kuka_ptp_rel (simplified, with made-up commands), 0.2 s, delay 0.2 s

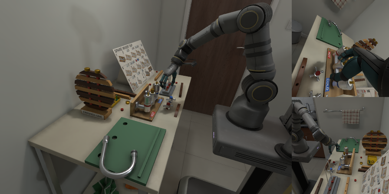R joints -2 16 -32 113 52 63 -115, 431 -72 144, 0 -1 -100, 55 83 -1, 50, tips 13 8 105, 20 71 105, 5 71 105. Torso joints 573. Base. Camera 303 693 493, 27 -83 -49, -94 -34 6

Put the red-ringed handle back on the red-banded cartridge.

PTP_REL {A1 0.79, A2 4.77, A3 0.69, A4 1.07, A5 4.57, A6 -1.96, A7 -5.71}
GRIP(50.6)
